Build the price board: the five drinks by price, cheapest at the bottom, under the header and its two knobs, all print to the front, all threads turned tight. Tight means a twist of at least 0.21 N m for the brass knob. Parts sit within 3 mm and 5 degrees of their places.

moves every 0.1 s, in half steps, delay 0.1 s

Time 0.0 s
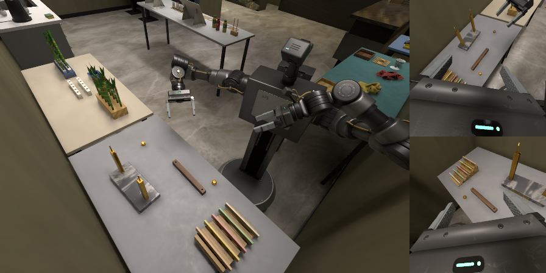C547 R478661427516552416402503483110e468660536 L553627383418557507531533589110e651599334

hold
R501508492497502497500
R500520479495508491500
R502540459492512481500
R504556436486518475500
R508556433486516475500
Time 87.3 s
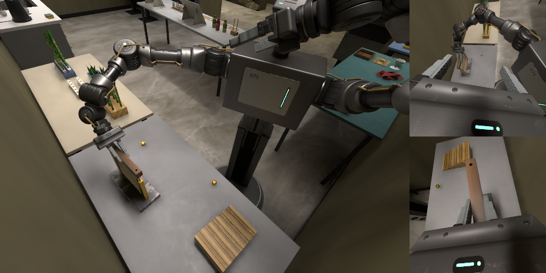C547 R423669366555567449432499426026e419600455 L524550371430557544568533565110e624547325

hold
hold
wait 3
R500500500
R500504500503500500500
R500508500
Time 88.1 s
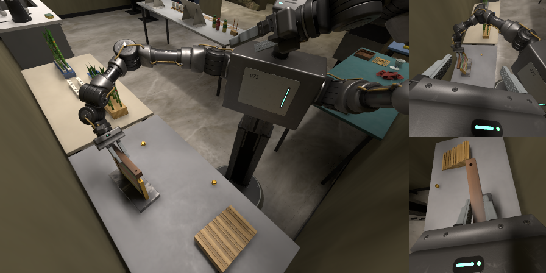C547 R423670366555567449432500426026e419600455 L524549372430557544568533565110e624547325

R502508499
R500508500
R500508500
R500508500
R501506502
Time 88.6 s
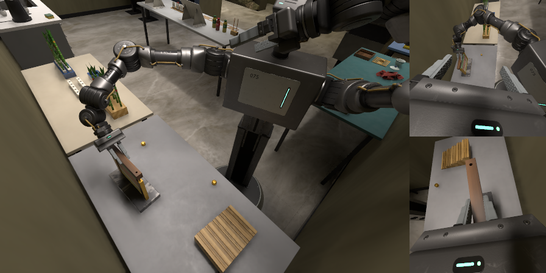C547 R423672366555567450432500426026e419601453 L524549372430557544568533565110e624547325

hold
hold
hold
R500514500
R500528500
R500536503
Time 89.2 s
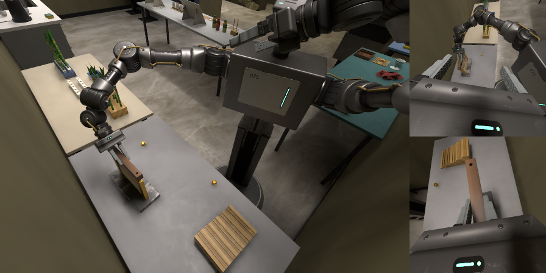C547 R423675366555567450432500426026e419601453 L525549372430557544568533565110e624547325

R498532501
R498524501500500500500
R498516501
hold
hold
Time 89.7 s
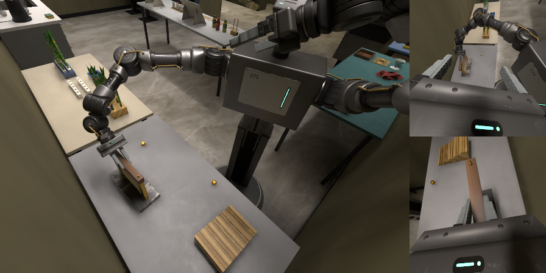C547 R423681366555567450432500426026e420605451 L525549372430557544568533565110e624547325

hold
R500500503500500500524
hold
hold
hold
R502496499
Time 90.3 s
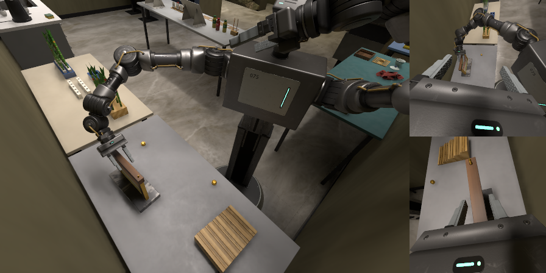C547 R422681366555567450432500426050e420605451 L524549372430557544568533565110e624547325

R502480499
R506460498
R526438496504500505500
R550430494511500509503
R579444491516500515500
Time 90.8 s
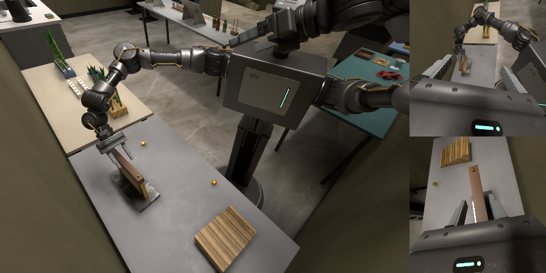C547 R424675366554568451432500426050e419601454 L524550372430557544568533565110e624547325

R599470490520500520500
R610488491521500522500
R610498491521500522500
R608514498520500520500e506474445
R605532503518500519500
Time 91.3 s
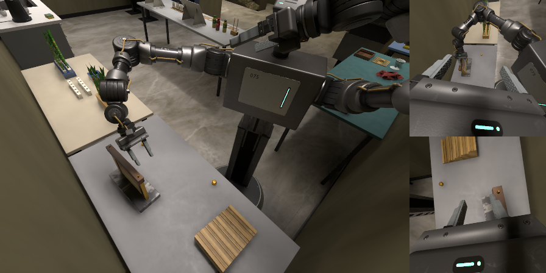C547 R448667364541583463432501427053e420594451 L525549372430557544568533565110e624547325

R601546508517500517500
R600556513517500517503
R595560514516500515500
R591564515514500514500
R589570516514500514500e538518390
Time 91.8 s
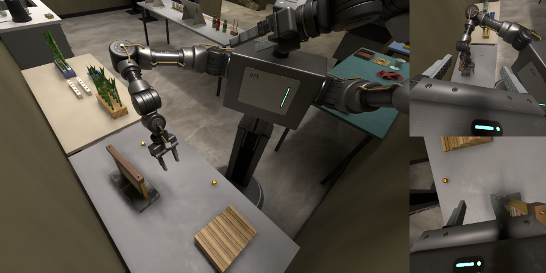C547 R474678366526593476431500427056e423593431 L524549372430557544568533565110e624547325

R588570517514500514500e548520383
R585572517512500514500
R586574519512500514500
R583576521513500512500
R582576520512500511500
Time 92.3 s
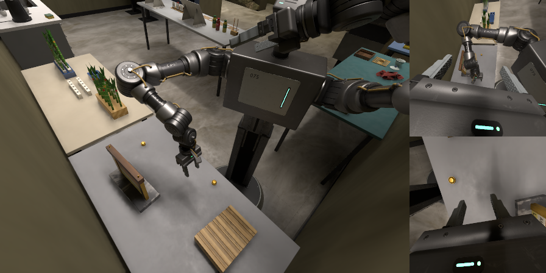C547 R496697371514598487431500427056e436600403 L525549372430557544568533565110e624547325

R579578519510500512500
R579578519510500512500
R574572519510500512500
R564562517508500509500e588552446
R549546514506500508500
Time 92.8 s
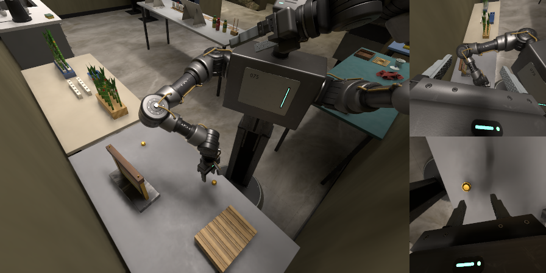C547 R516716376504600497431500427056e460617380 L524549372430557544568533565110e624547325

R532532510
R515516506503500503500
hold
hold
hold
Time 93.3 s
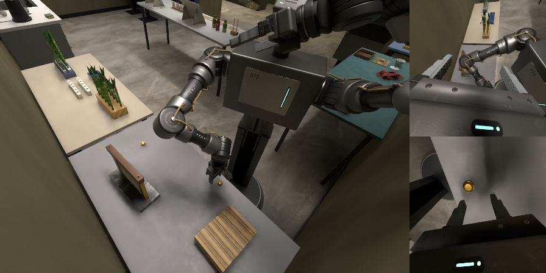C547 R523724378500600500431500428056e471623375 L524549372430557544568533565110e624547325

hold
R516500497
R533500496
R553500492
R562500490
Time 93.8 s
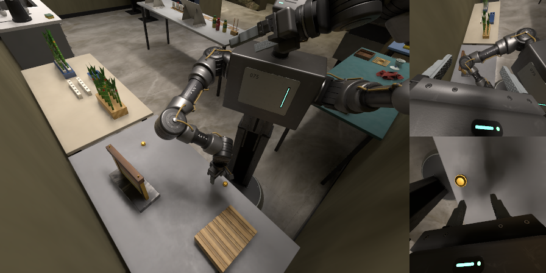C547 R526724377500600500431500427056e474623374 L524549372430557544568533565110e624547325

R555500490
R539500496
R520500499
hold
hold
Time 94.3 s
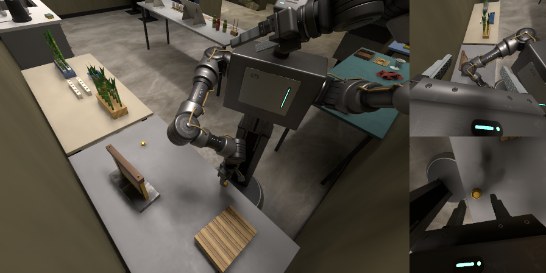C547 R537724376500600500431500427056e484625370 L525549371430557544568533565110e624547325

hold
hold
R502514499
R504528499
R504538499
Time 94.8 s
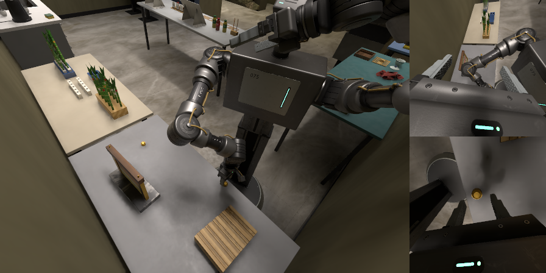C547 R538724376500600500431500428056e485626370 L525549372430557544568533565110e624547325

R503538500
R500534500
R500528500
R500516500
hold
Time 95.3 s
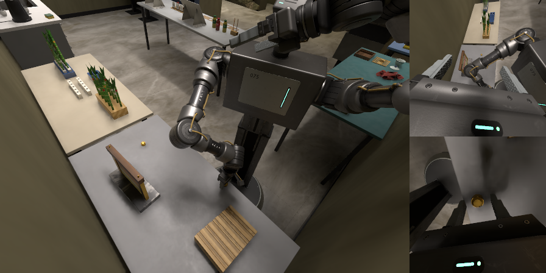C547 R538733375500600500431500427056e486633371 L524549372430557544568533565110e624547325

hold
R500500500499500498460
R500500500500500500460
R500500500500500500460
R500498500500500500460
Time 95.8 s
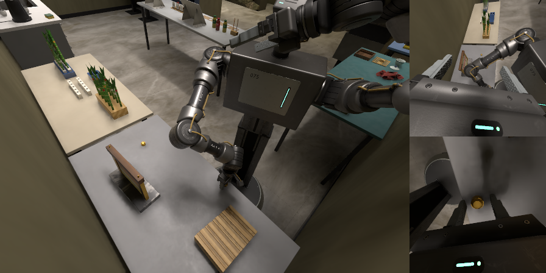C547 R538734375500600500431500428047e486633372 L525549372430557544568533565110e624547325

R500498500500500500468
hold
hold
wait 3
R498480501
R492458499500502500500
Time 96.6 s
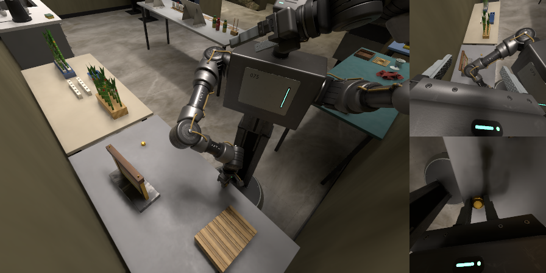C547 R538734375500600500431500428027e486633372 L525549372430557544568533565110e624547325

R467440492500508500500
R437432485500512500500e437432506
R414432481500516500500
R405436481500518500500
R402440481500518500500
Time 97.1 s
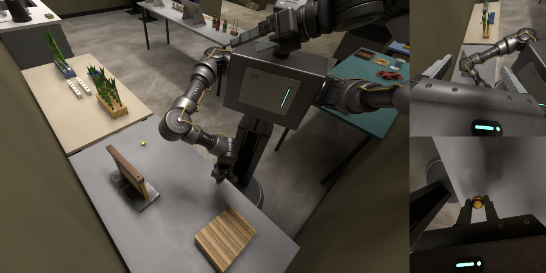C547 R527720373500600500426500433027e474620373 L525549372430556544568533565110e624547325

R401440479500518500500
R401440479500518500500
R403440478500518500500
R404440479500518500500
R401440479501518502500e441440558
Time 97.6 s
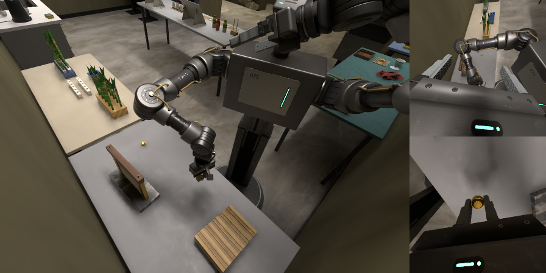C547 R502705367500600500416500446027e452605385 L525549372430557544568533565110e624547325

R401440479501518502500e448442557
R403440478500518500500e458448556
R403440478500518500500
R402440481500518500500
R401436479500518500500
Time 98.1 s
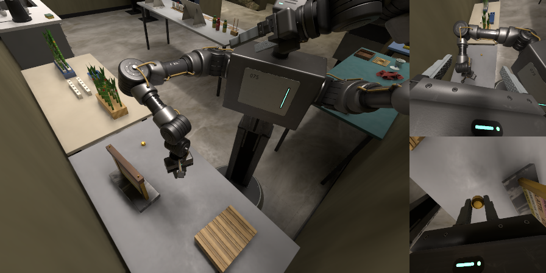C547 R477690362500600500409500460027e439592400 L524550372430557544568533565110e624547325

R404440479501518502500
R404440479501518502500
R405440478500518500500
R409444480498516501500
R419452482500514503500
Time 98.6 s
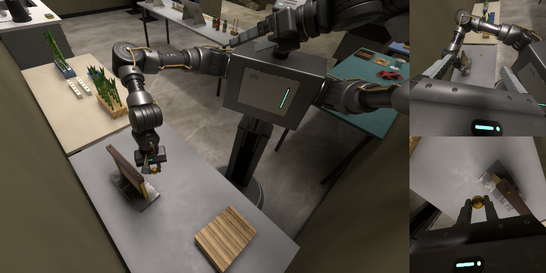C547 R453674356501600500403501475027e434583410 L524549372430557544568533565110e624547326

R440464488501512502500
R459474492500508500500
R483488496
R493496498
hold
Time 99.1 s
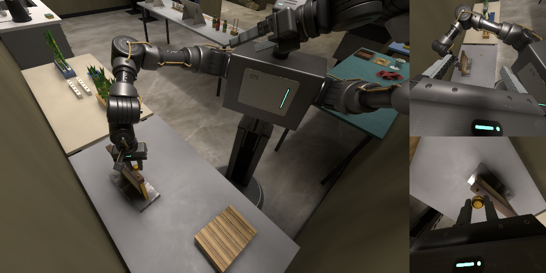C547 R439666353501600500401501483027e434579411 L524549372430557544568533565110e624547326

hold
hold
R503510495
R504520492
R504526489
R502526490e506506485
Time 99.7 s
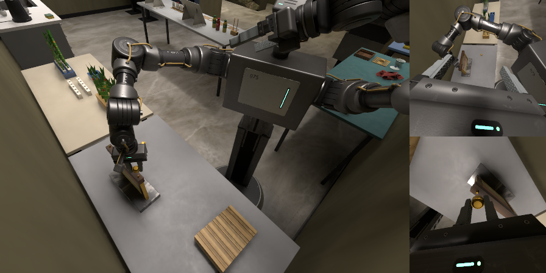C547 R439668352501600500401501483027e435581410 L524549372430557544568533565110e624547326

R500522494e504504489
R500518497e500508494
hold
hold
R500498500
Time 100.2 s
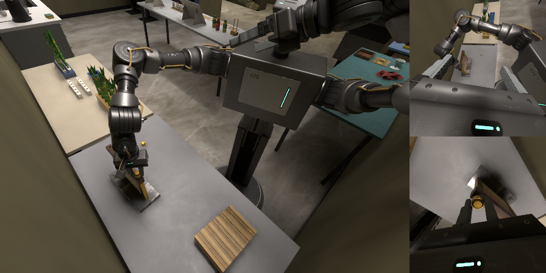C547 R439673350500600500401500483027e435583408 L524549372430557544568533565110e624547325

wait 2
R500500500
R500504500
R501508502
R501508502
R500508500
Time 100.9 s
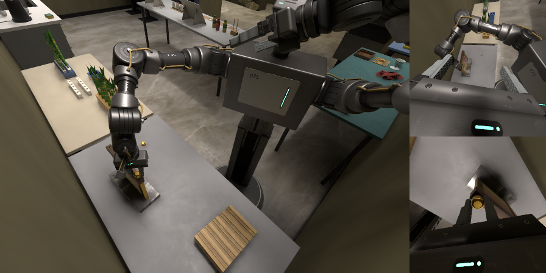C547 R439674350500600500401500483027e435583408 L524549372430557544568533565110e624547325

R500508500
R500508500
hold
R500504500
R500500500
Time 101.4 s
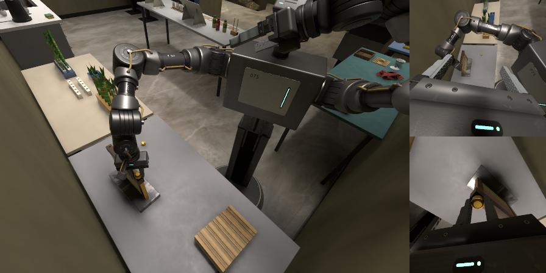C547 R439676351501600500401501483028e435584408 L525549372430557544568533565110e624547325

hold
hold
hold
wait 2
R499500498501546502504
R499500498500592503500
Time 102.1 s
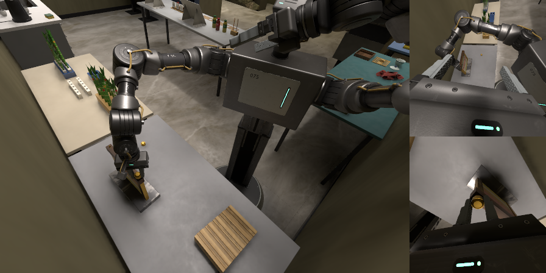C547 R439676351500600500401500485027e435584408 L525549372430557544568533565110e624547325

R499500498500616503500e499510498
R499500498498618501500e500500500
R499500498498616501500
R499500498498618501500e500498500
R499500498498618501500
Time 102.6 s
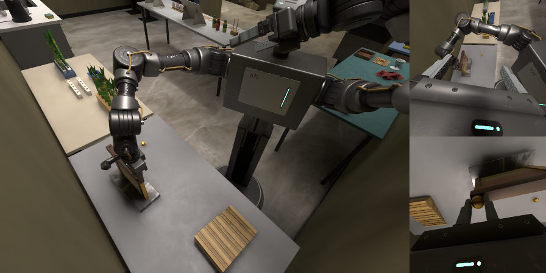C547 R439676351500600500434500575028e435587408 L525549372430557544568533565110e624547325

R499500498498618501500e502496499
R499500498498618501500
R500500500498620501500e502496499
R500500500498618501500e502496499
R500500500500618500500
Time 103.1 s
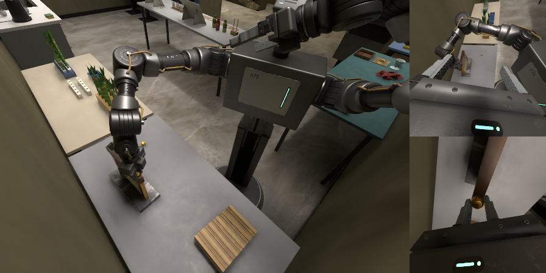C547 R439676351499600500531500595028e435587408 L524549372430557544568533565110e624547325

R500500500497618500500e498502501
R500500500497618500500
R500500500498618501500e502494499
R500500500498618501500e502496499
R500500500498618501500e503492497
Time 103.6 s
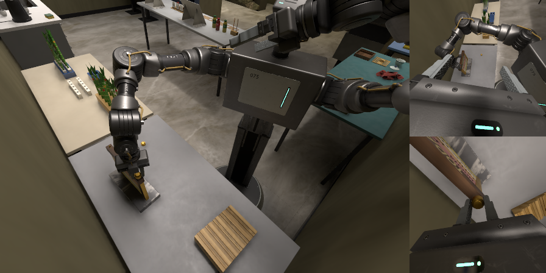C547 R439676351499600500598501521028e434587408 L524549372430557544568533565110e624547325

R502500499498618501500
R502500499498618501500e497508503
R502500499497610500500
R500500500499572498500
hold
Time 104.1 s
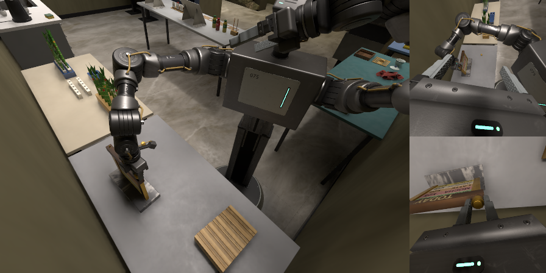C547 R439676351499600500572501431028e434588408 L524549372430557544568533565110e624547325

R500500500500506500500
hold
hold
hold
R500500500500498500510
R499500498500490500500
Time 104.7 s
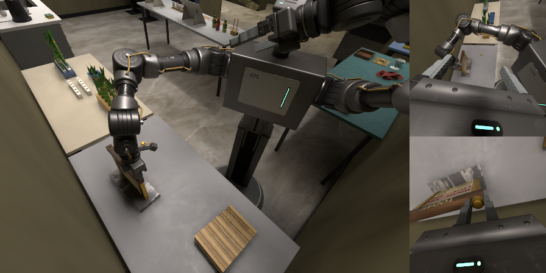C547 R439676351500600500568500426028e434589408 L524549372430557544568533565110e624547325

R499500498500452500500
R499500498500410500500e504482499
R500500500500388500500
R501498502500382500500
R501498502500382500500e507478496
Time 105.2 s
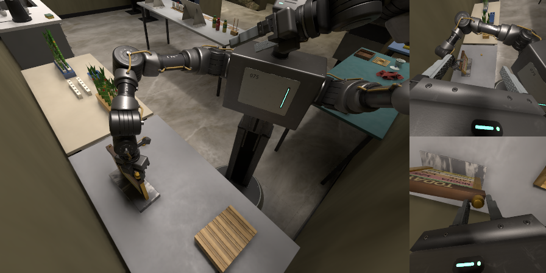C547 R439676350500600500598500479038e435586408 L524549372430557544568533565110e624547325

R500500500500380500500
R500500500500380500500
R500500500501380502500e503492497
R500500500501380502500
R500500500500380500500e502500496
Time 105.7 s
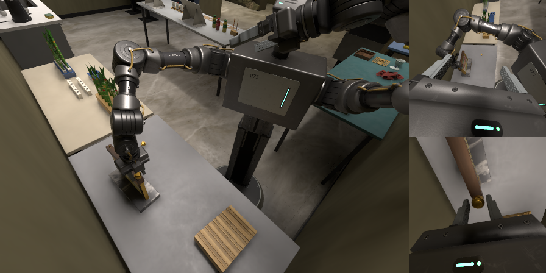C547 R439676351499600500567501574038e436582407 L524549372430557544568533565110e624547325

R500500500502380499500
R500498500500380500500e498504501
R500498500500380500500
R501500502500382500500e497504503
R500500500501380502500
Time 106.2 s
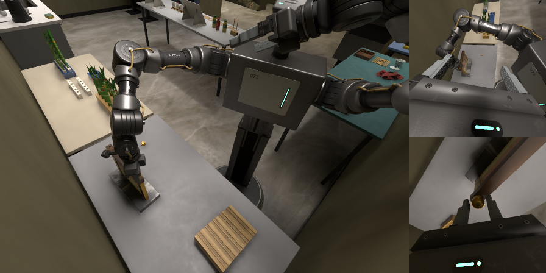C547 R439676351500600500469500595038e436582407 L524549372430557544568533565110e624547325

R500500500500380500500e499506498
R500500500500382500500
R501500502500382500500e497506503
R501500502500380500500
R500500500500380500500e498502501
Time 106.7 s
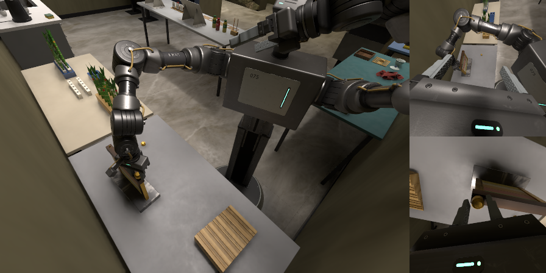C547 R439676351500600500402500520038e436582407 L524549372430557544568533565110e624547325

R500498500500380500500
R500500500501382502500e500500500
R500500500501382502500e502502496
R500500500500380500500e497506503
R500500500502380499500
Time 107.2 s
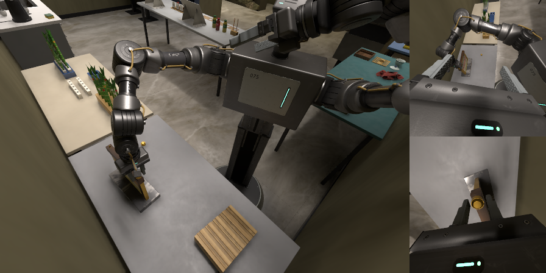C547 R439676350499600500433499426038e436582407 L524549372430557544568533565110e624547325

R500500500502388499500
R500498500500426500500
R501498502500470500500
hold
R500500500500500500484
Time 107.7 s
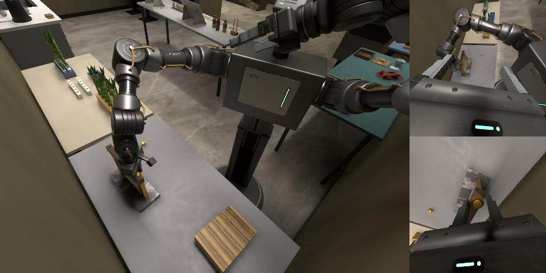C547 R439676351500600500491500400038e437580407 L525549372430557544568533565110e624547325

hold
hold
hold
hold
hold
R502500499500508500493
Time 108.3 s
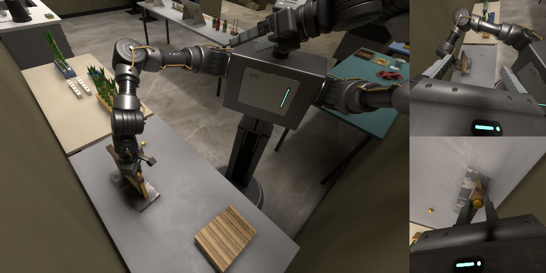C547 R439676351500600500491500400027e437580407 L524549372430557544568533565110e624547325

R502500499500546500504
R502500499500590500500
R502500499500614500500
R502500499498618501500
R502500499498622501500
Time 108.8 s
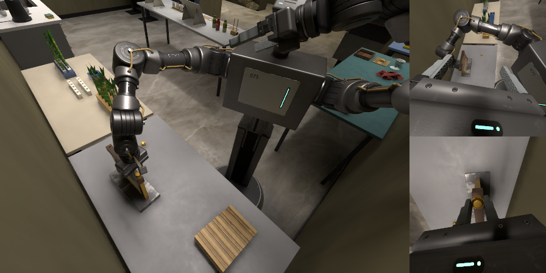C547 R439676351500600501436500423027e436583407 L524549372430557544568533565110e624547325

R500500497498622501500
R500500497497620500500e497506503
R500500497497620500500
R499500498498618501500e498502501
R499500498498620501500e500500500
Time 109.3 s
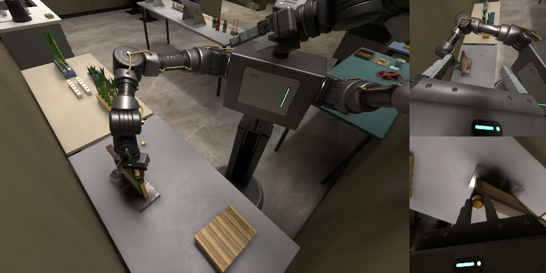C547 R439676351500600500402500518027e435587408 L525549372430557544568533565110e624547325

R499500498498620501500e502494499
R499500498498620501500e502498499
R499500498500620500500
R499500498500620500500e502498499
R499500498498618501500
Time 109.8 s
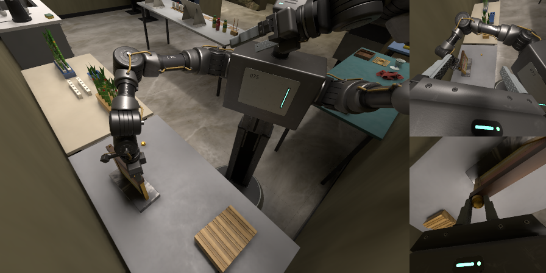C547 R439676351500600500467500594027e435587408 L525549372430557544568533565110e624547325

R499500498498618501500e502494499
R499500498498620501500
R499500498500620500500e500500500
R499500498500620500500e500500500
R499500498498620501500e500500500
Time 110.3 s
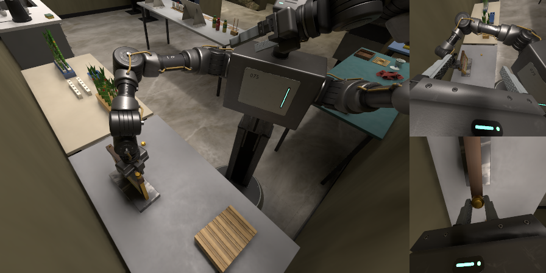C547 R439676351500600500564500577027e435587408 L525549372430557544568533565110e624547325

R500500500498622501500e500494503
R500500500498620501500
R500500500500620500500e500500500
R500500500500620500500e498504501
R500500500498620501500
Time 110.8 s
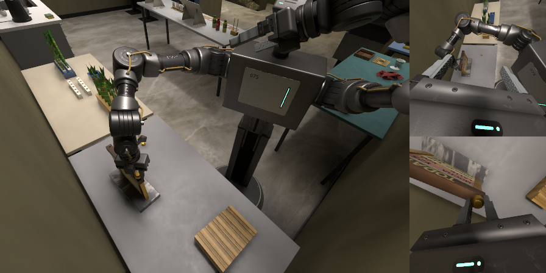C547 R439676351500600501598500482027e435587408 L524549372430557544568533565110e624547325

R500500500498612501500e495514504
R500500500499574498500
hold
R500500500500506500500
hold
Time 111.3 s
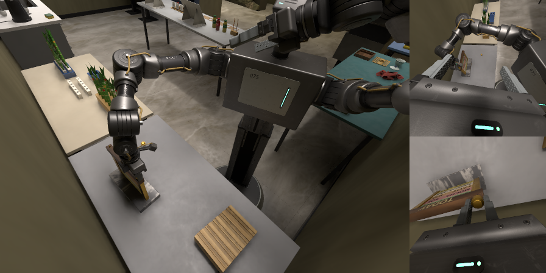C547 R439676351500600500568500427027e434589408 L524549372430557544568533565110e624547325

hold
R500500500500500500510
R500500500500492500500
R500500500500452500500
R500500500500410500500
R501498502500386500500e504478499
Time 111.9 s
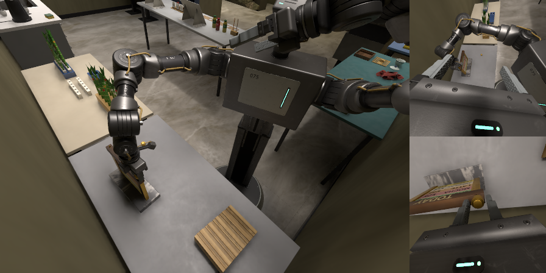C547 R439676351500600500582500443037e434589408 L524549372430557544568533565110e624547325

R501498502500382500500
R500498500500382500500
R500500500500382500500e507480496
R502500499500380500500
R500500500500380500500
